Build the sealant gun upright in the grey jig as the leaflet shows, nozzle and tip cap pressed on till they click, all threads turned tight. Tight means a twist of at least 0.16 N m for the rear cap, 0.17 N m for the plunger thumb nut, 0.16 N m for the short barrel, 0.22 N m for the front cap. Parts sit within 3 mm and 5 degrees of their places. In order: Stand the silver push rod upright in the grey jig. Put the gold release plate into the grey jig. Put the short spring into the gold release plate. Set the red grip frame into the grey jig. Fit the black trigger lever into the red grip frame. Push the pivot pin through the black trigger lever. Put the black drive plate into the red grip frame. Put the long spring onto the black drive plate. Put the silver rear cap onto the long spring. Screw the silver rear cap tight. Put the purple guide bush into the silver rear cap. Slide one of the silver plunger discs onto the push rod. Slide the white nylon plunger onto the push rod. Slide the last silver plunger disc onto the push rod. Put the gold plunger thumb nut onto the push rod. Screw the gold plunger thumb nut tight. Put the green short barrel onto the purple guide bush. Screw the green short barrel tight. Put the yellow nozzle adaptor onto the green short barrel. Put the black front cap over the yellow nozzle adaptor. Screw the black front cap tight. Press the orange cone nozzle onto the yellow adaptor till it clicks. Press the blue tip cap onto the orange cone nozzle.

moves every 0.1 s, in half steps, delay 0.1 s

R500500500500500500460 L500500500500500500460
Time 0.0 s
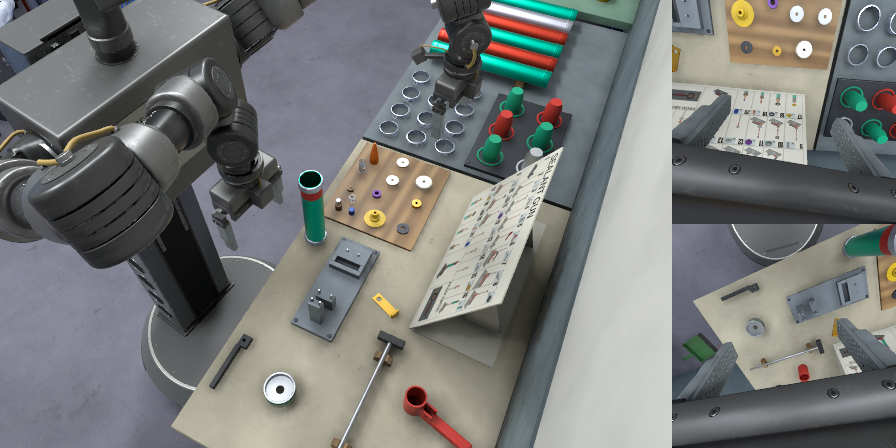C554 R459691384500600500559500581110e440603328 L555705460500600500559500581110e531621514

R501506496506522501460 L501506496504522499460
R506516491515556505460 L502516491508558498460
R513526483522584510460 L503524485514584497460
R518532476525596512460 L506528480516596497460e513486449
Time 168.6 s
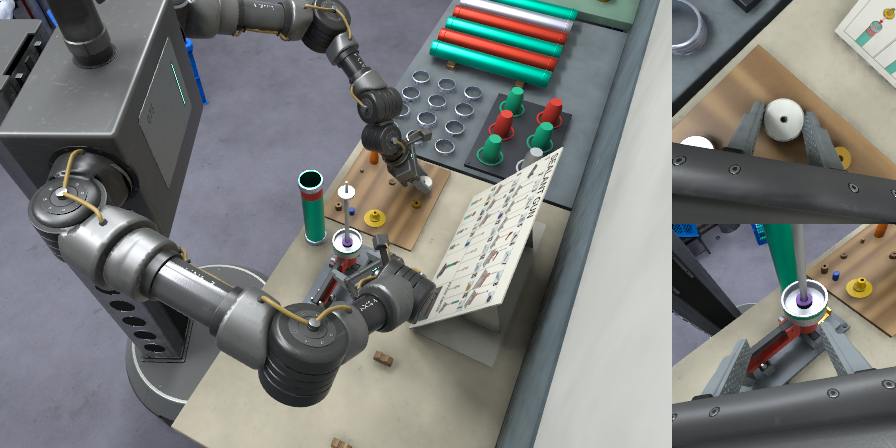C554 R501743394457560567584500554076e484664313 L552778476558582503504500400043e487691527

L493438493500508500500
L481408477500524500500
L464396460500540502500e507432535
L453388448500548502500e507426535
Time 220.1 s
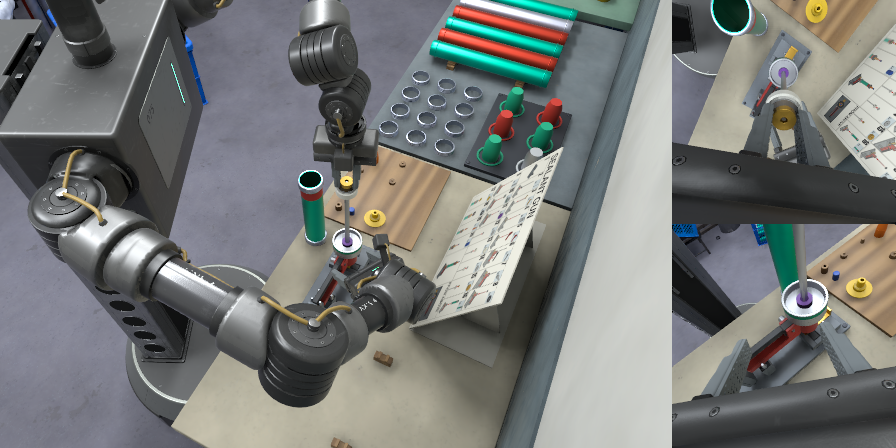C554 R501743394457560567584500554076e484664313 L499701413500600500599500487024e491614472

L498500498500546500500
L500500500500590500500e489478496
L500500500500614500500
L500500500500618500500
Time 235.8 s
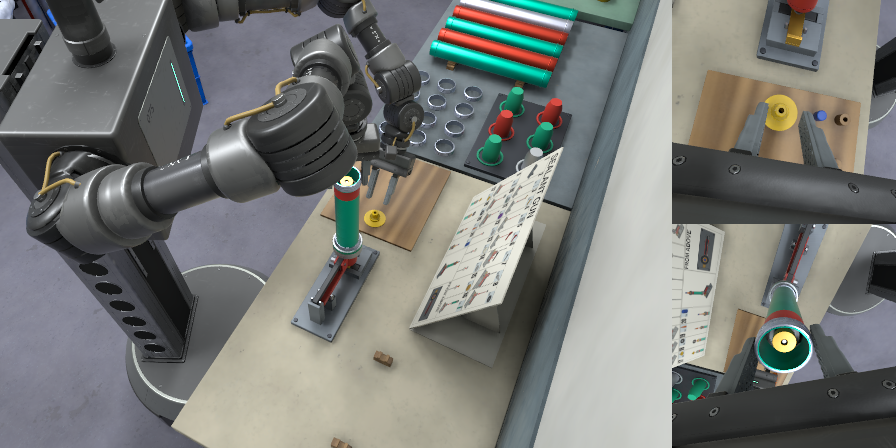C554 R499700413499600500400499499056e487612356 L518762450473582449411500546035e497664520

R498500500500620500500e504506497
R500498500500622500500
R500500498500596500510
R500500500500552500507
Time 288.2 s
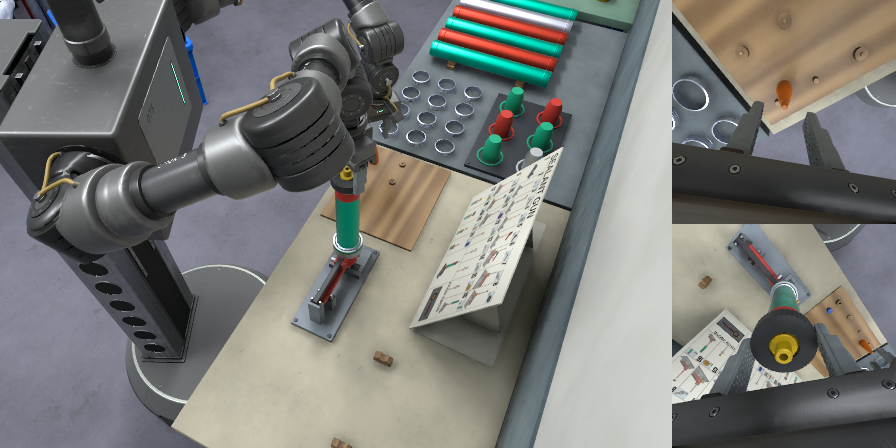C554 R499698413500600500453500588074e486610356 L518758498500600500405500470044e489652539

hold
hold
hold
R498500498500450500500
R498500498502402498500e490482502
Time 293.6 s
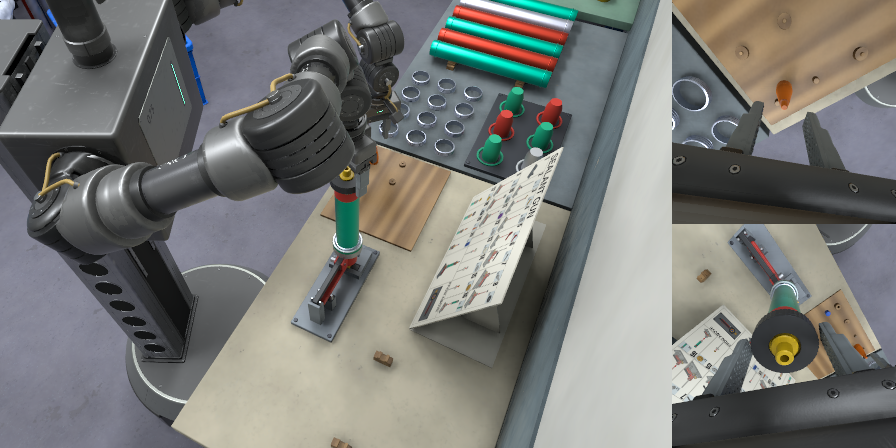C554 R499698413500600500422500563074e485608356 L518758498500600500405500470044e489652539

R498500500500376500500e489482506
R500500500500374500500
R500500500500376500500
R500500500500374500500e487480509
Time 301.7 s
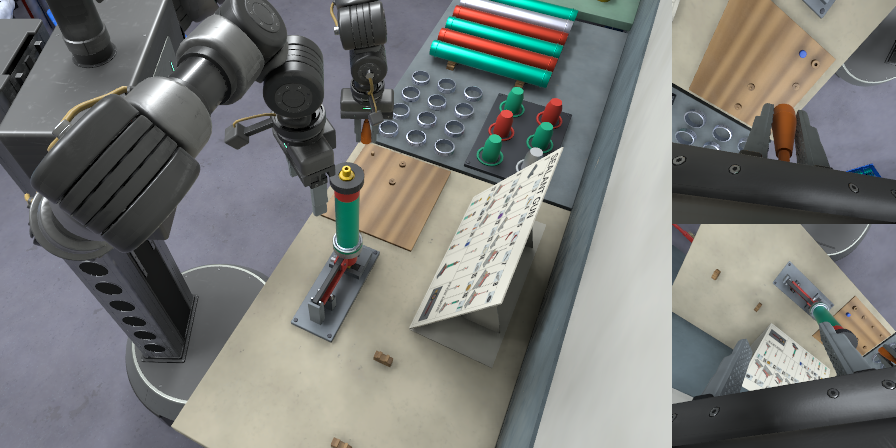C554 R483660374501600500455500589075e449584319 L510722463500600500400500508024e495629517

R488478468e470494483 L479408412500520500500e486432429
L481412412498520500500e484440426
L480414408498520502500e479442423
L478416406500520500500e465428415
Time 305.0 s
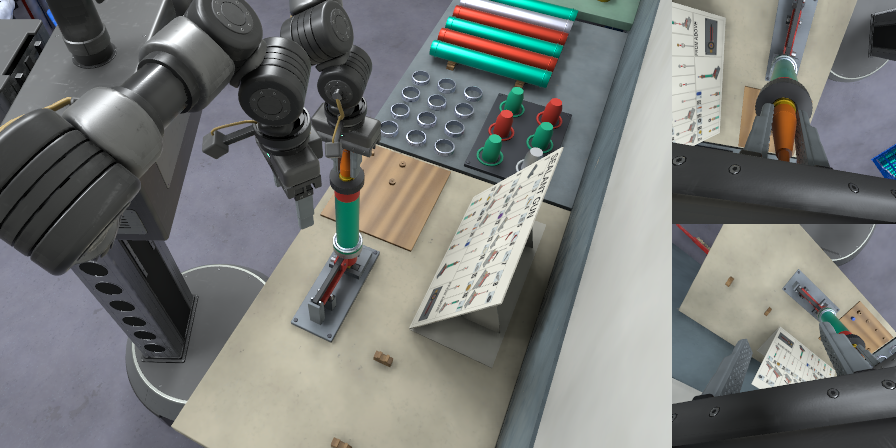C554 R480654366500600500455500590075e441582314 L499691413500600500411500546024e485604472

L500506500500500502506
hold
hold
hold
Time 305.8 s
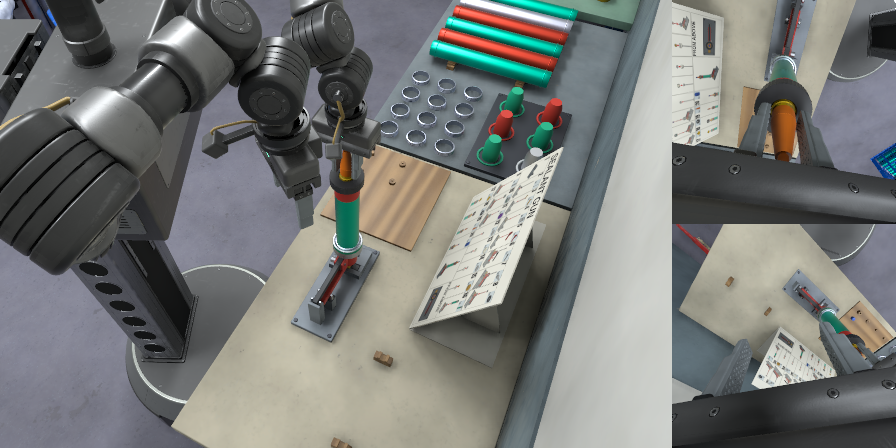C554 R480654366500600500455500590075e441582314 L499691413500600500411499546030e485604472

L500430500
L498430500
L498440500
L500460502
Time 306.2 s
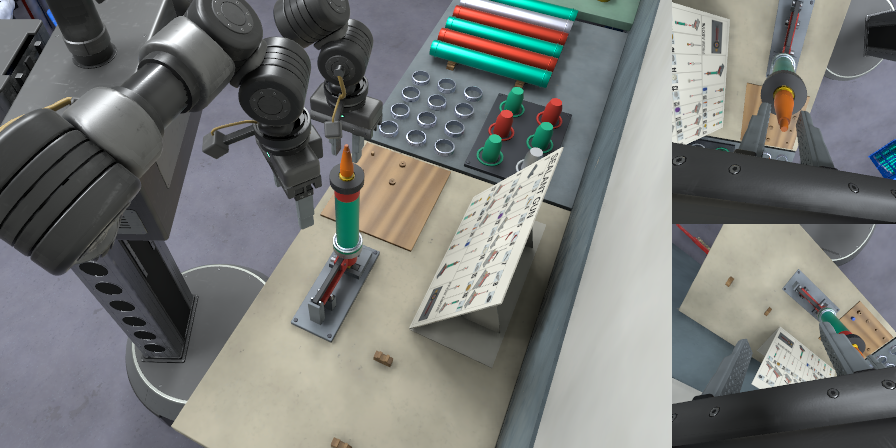C554 R480654366500600500455500590075e441582314 L499677413500600500411500546030e479595472

L502482502
hold
hold
L500500500500500500470
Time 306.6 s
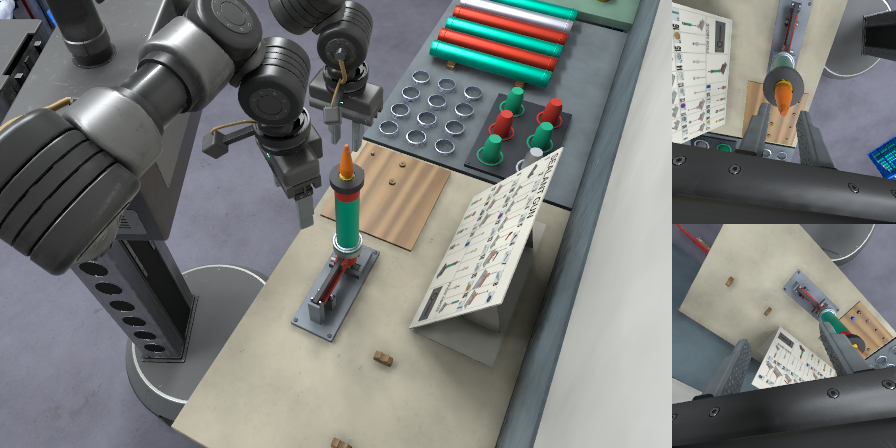C554 R480654366500600500455500590075e441582314 L499673413500600500411499546030e478594472

hold
hold
hold
hold
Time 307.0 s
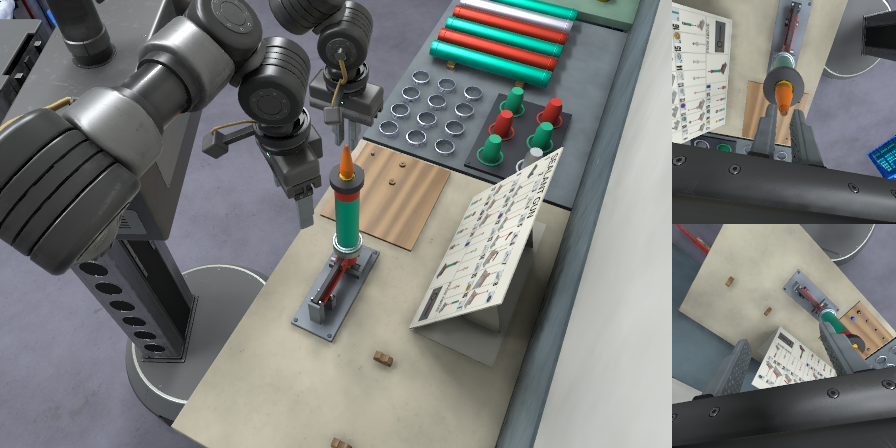C554 R480654366500600500455500590075e441582314 L499673413500600500411499546008e478594472

hold
L498504500
L498514500
L500520500
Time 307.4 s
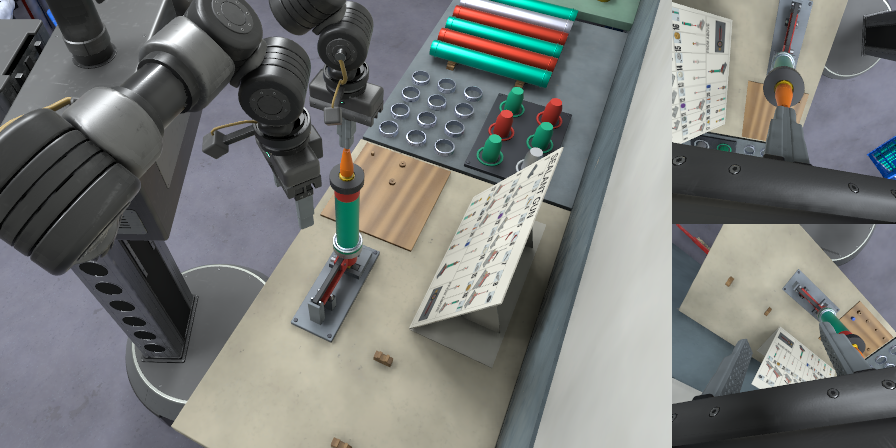C554 R480654366500600500455500590075e441582314 L499674413500600500411500546000e478594472

L500526500
L502532502
L502538502
L502534502
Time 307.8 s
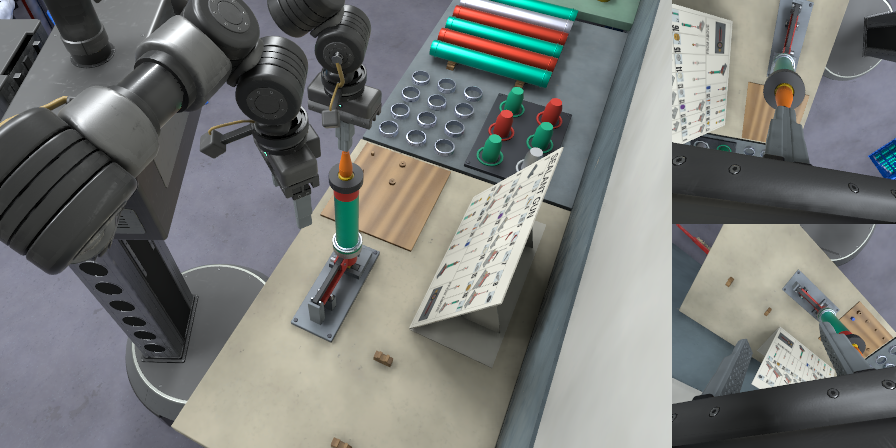C554 R479654366501600500455500590075e441582314 L499676413500600500411500545000e479595473

L500534502500502502500
hold
hold
hold
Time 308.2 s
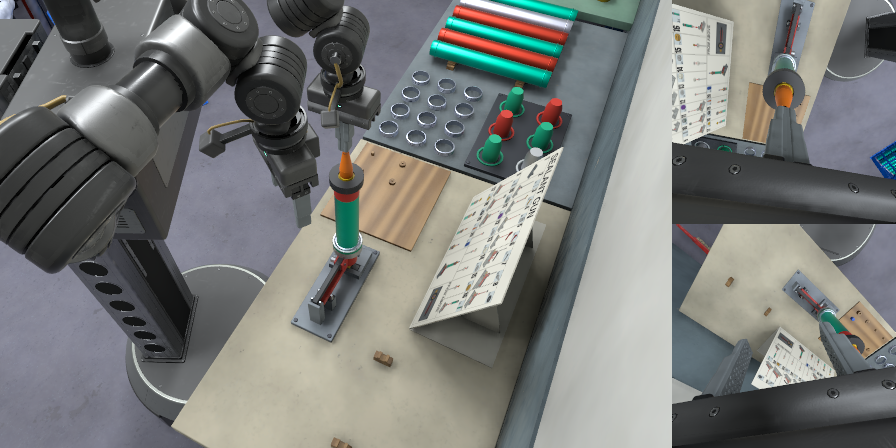C554 R479654366501600500455500590075e441582314 L498676413501600499411501546000e479595473

L504506499
L503482504503498504500
L505470513500490502500
L502472532500478500535e487476529
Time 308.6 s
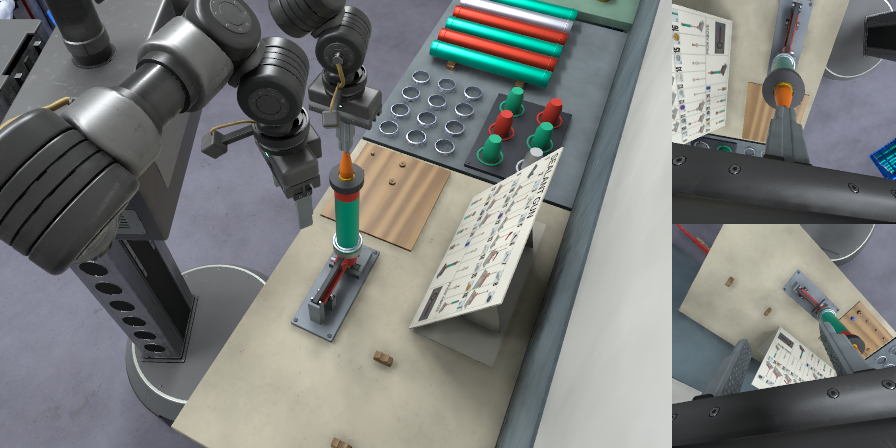C554 R480655366500600500455500590075e441582314 L499675413500600500411500545000e478595473

L502508561500462500500e509496557
L504546583500450500500
L509584588500448500500
L512604581500452500500
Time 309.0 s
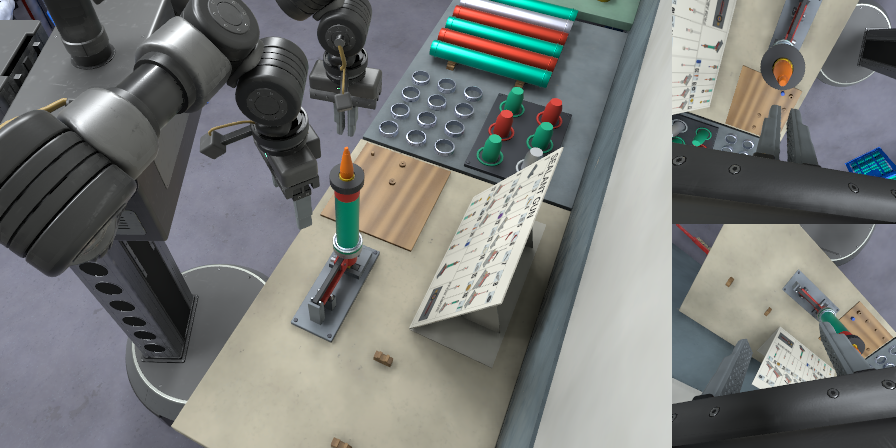C554 R479654366501600500455500590075e441582314 L499676424500600500403500523016e480594483

L507616570500458500500
L503620558500462500500
L502624551502466500500
L503626546500468500500e538582527
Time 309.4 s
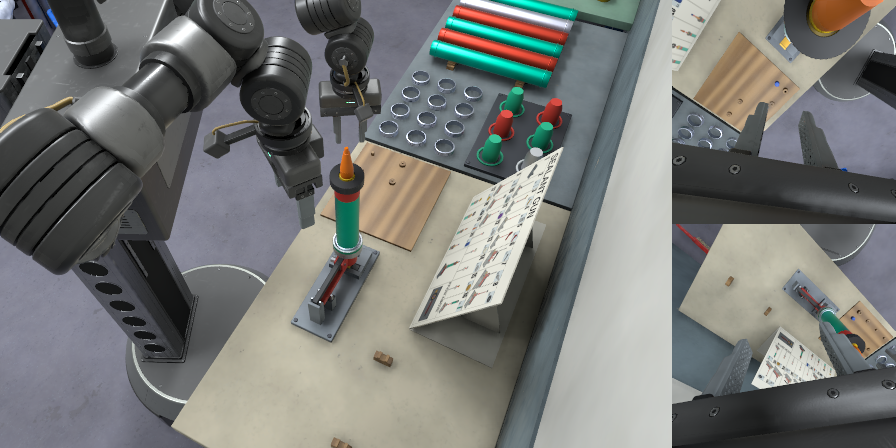C554 R480654366500600500455500590075e441582314 L501701440500600500401500489035e492614498

L504626542500470500500
L503628538500472500500
L500632533500472500500
L501630528500474500500
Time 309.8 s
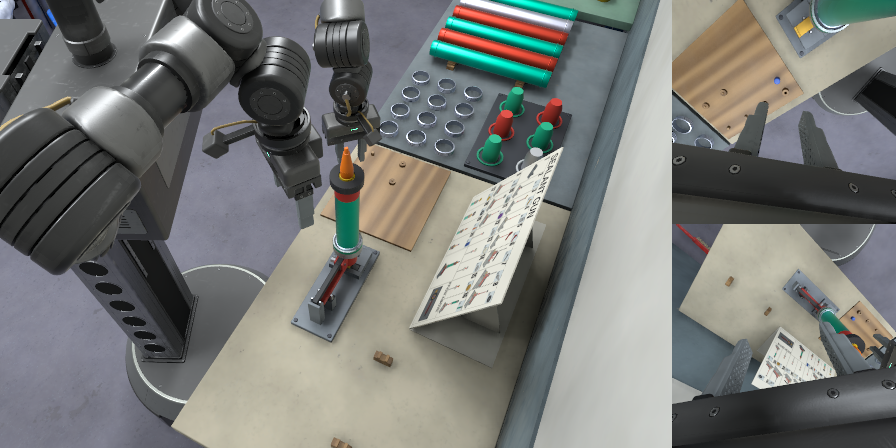C554 R480654366500600500455500590075e441582314 L501728448500600500405500468035e499632502

L501630524500476500500e517598503
L502630522500476498500
L503616516500480498500
L500598512500484498500
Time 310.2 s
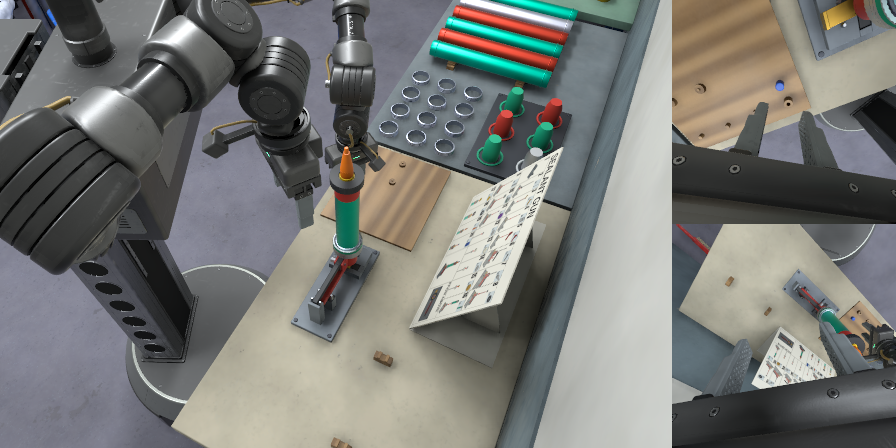C554 R480654366500600500455500590075e441582314 L502754453500600500412500452035e501652503

L502566508500488498500
L499538504
L500516502500496500500
hold
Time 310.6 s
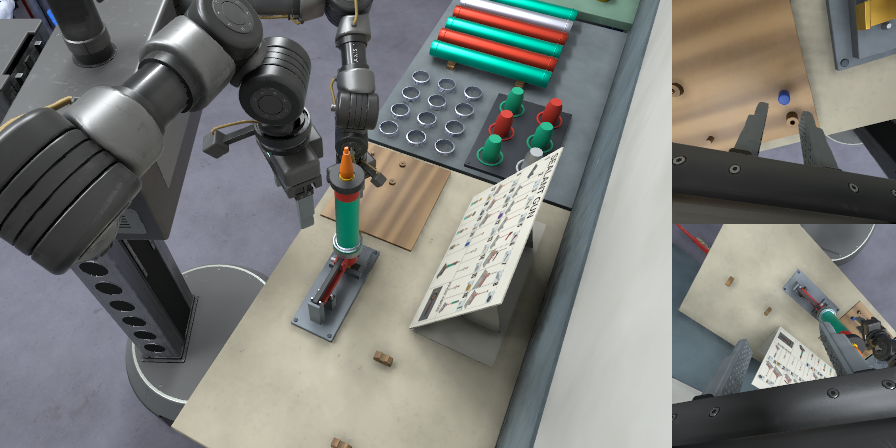C554 R480654366500600500455500590075e441582314 L502766454500600500416500446035e501660503

L500500498500500500500
hold
hold
L502526500
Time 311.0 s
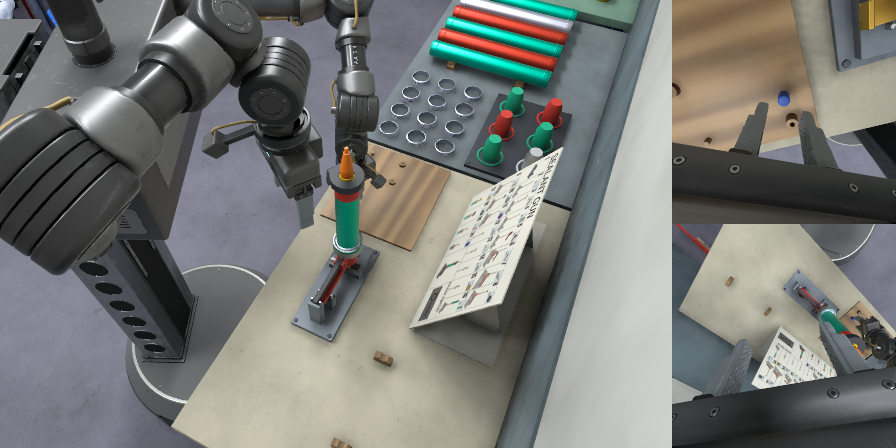C554 R480654366500600500455500590075e441582314 L502767454500600500416500446035e501661503

L502552498
L500562498
L500552498
L500530500
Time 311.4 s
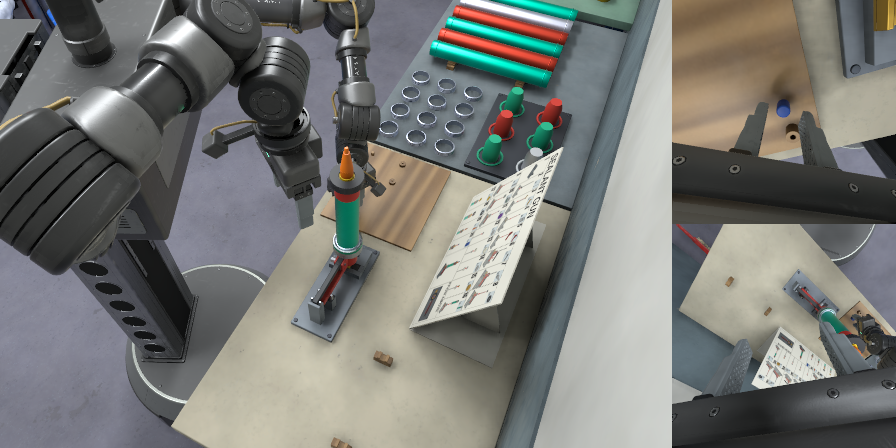C554 R480654366500600500455500590075e441582314 L502775454500600500416500446035e501667501

hold
L500500500
L500500500500500500465
hold
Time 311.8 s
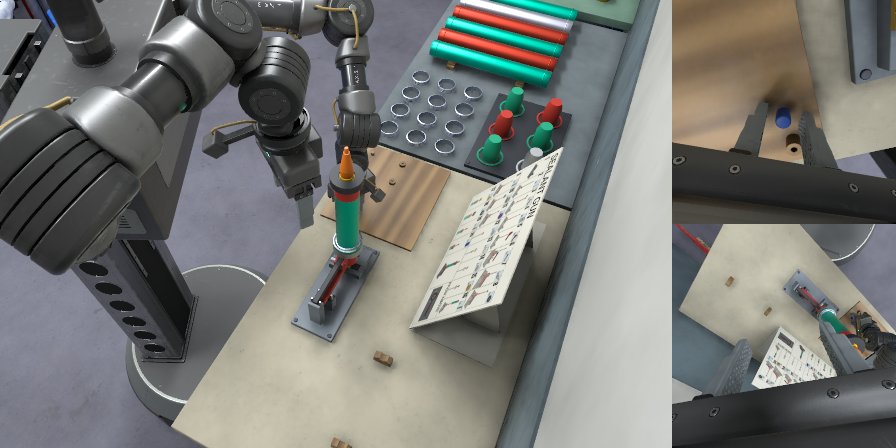C554 R480654366500600500455500590075e441582314 L502779454500600500416500446035e500670501

hold
hold
hold
hold
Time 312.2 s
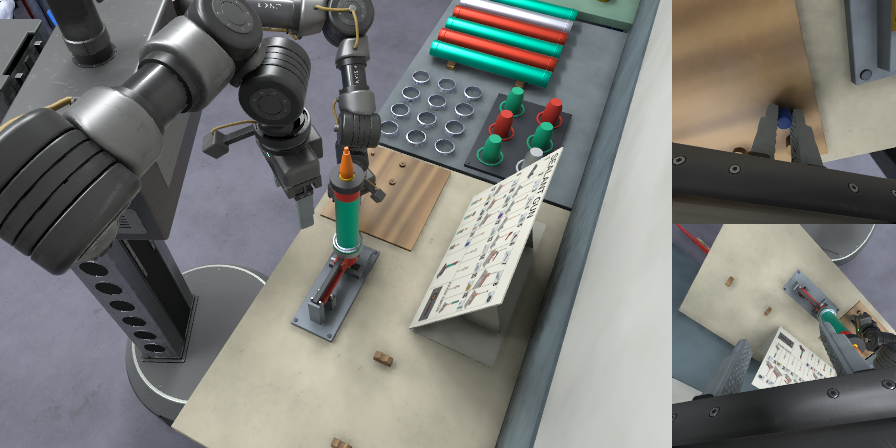C554 R480654366500600500455500590075e441582314 L502779454500600500416500446015e500670501

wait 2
L500472500
L500440498e506450509
L501406494500502500500e507426505
L498388490500504500500e505412507
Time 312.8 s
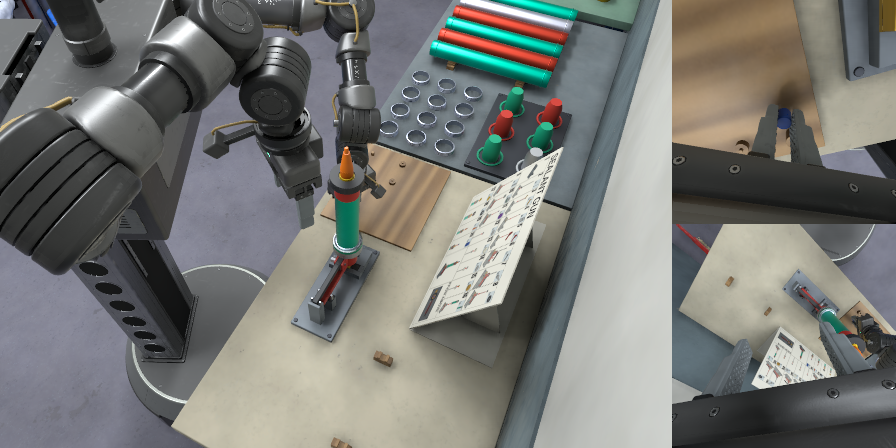C554 R480654366500600500455500590075e441582314 L502773454500600500416500446014e501666502

L498376488500504500500e501400504
L498374488500504502500
L499370486500504502500
L497372484500504502500
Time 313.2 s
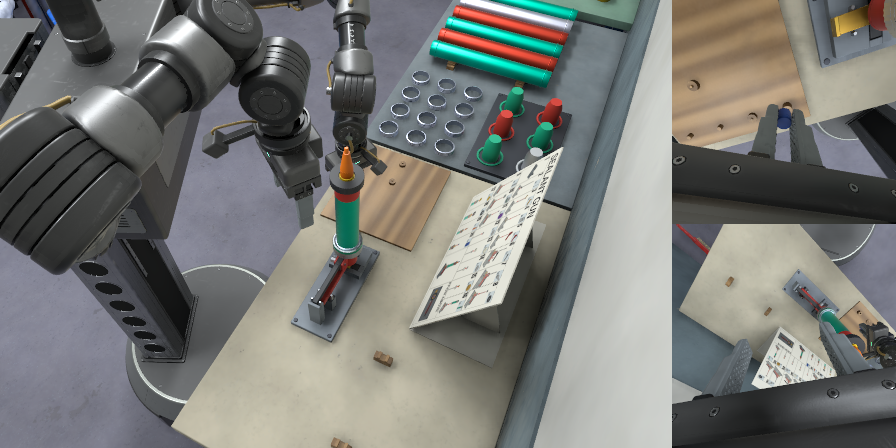C554 R480654366500600500455500590075e442582314 L502749451500600500414500448014e501647503

L499370482500504500500
L498372478500506500500
L497372474500506500500e469406486
L497374472502506502500e464408484
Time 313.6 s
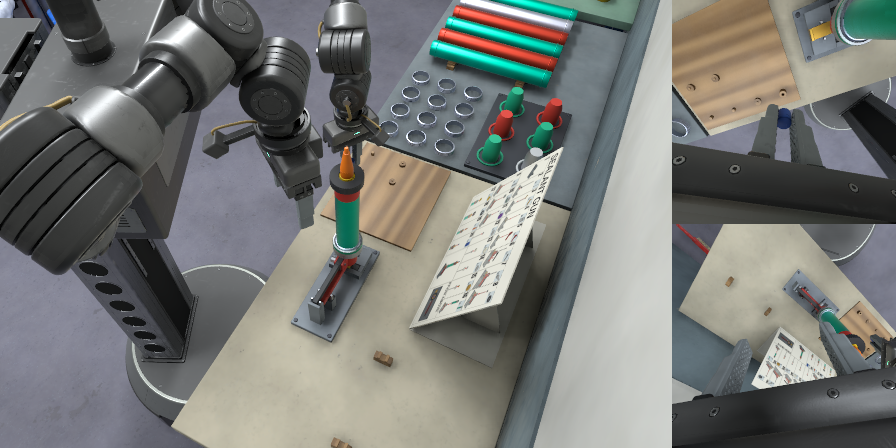C554 R480654366500600500455500590075e442582314 L502723448500600499413500451014e498628503

L496374470502506502500e462412481
L496374466500506500500e461416479
L496378460500508500500e449406469
L495382454500508500500e443408458
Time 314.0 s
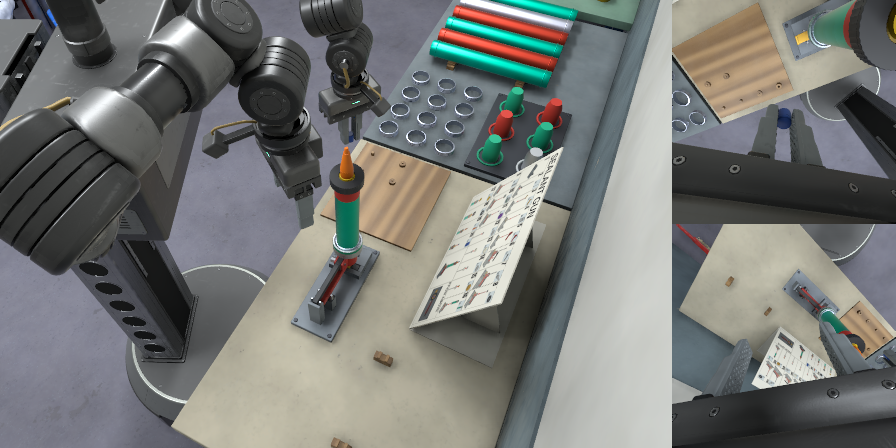C554 R480654366500600500456500590075e441582314 L501697442500600500411500455014e490609500

L495386444500508500500e443420448
L494394436500510500500
L493416430500510500500
L492446426500512500500e461466426
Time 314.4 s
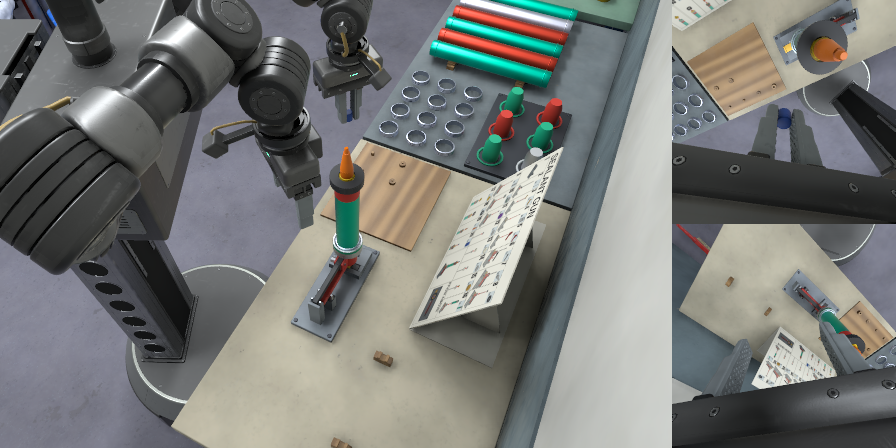C554 R480654366500600500455500590075e441582314 L500674431500600500408500461014e479593490

L494486428500512500500e472482428
L496514436500510500500e488500437
L498526456500508500500e502512459
L499522474e506512478
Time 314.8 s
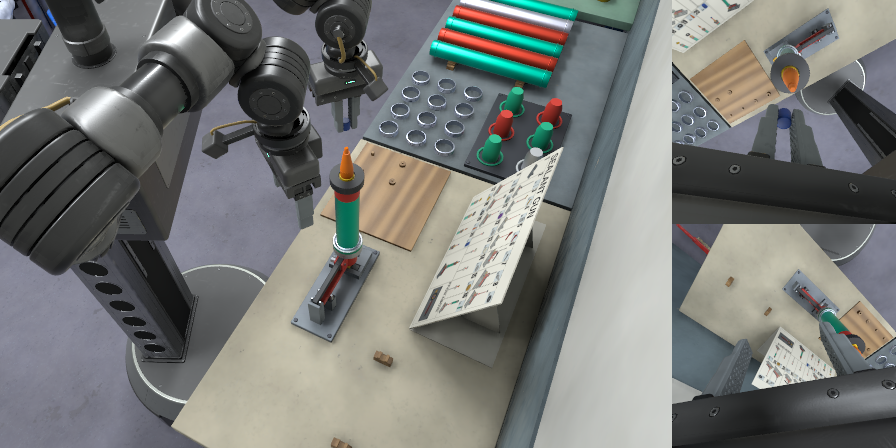C554 R479654366500600500455500590075e441582314 L499668417500600501405500468014e473589475

L500514490498502500500
hold
L498500502
hold
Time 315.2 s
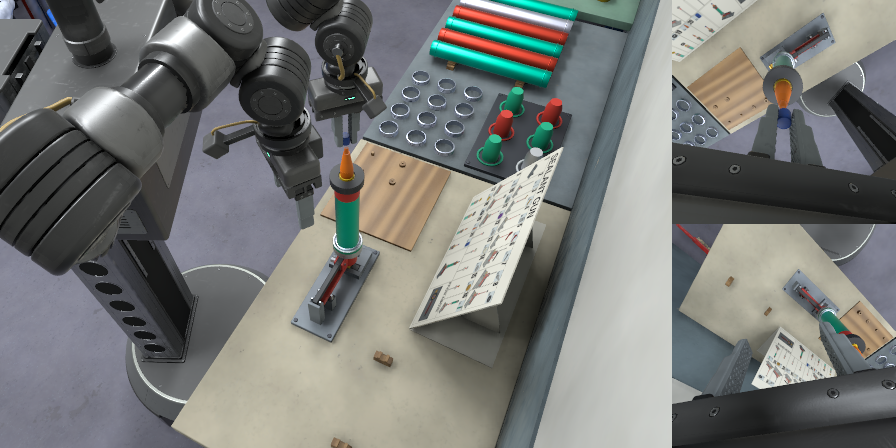C554 R480654366500600500455500590075e441582314 L499672413500600500405500470014e474590472

hold
L502508500
L504516499
L502520500
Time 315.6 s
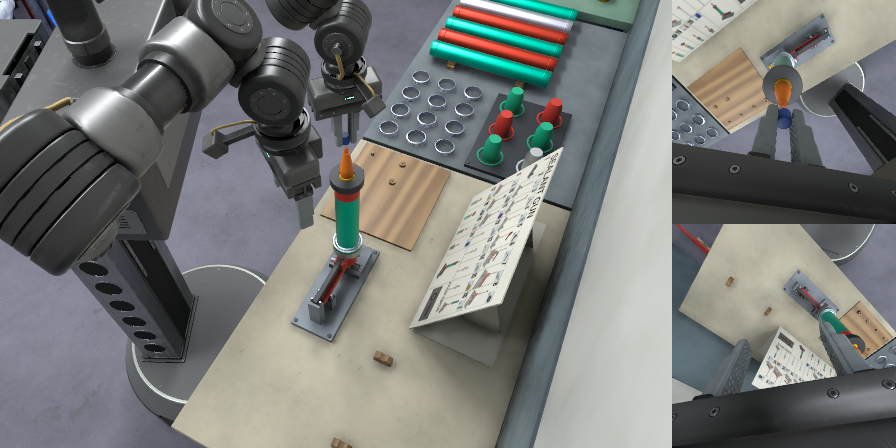C554 R480654366500600500455500590075e441582314 L499672413500600500405500470014e475591472

L500518500
L500518500
L500516500
L500510500
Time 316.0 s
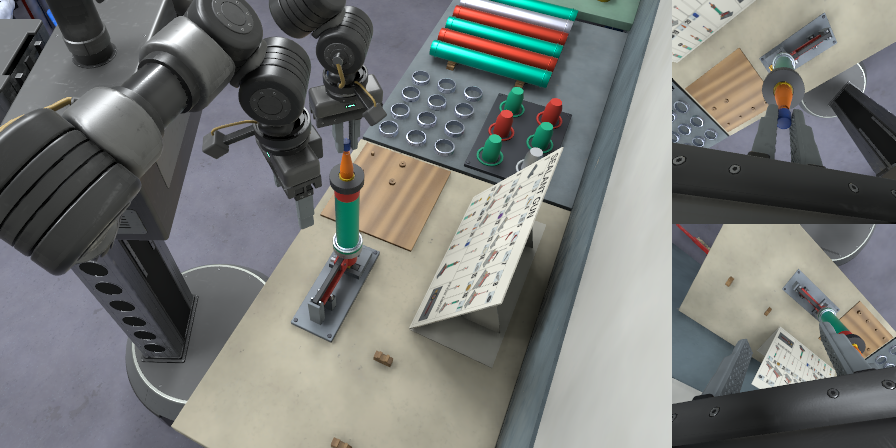C554 R480654366500600500455500590075e441582314 L499676413500600500405500470014e477593472

hold
hold
hold
L500500500500500500510
L500500500500500500506
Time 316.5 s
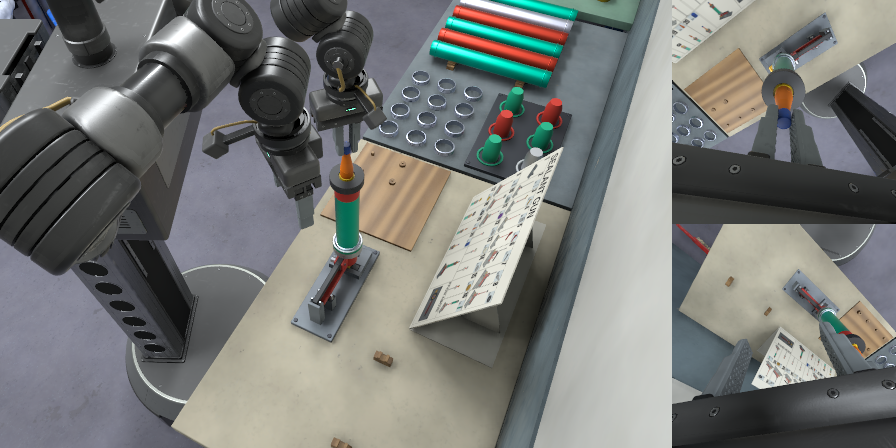C554 R480654366500600500455500590075e441582314 L499677413500600500405500470014e477594472

hold
hold
hold
hold
L498488500
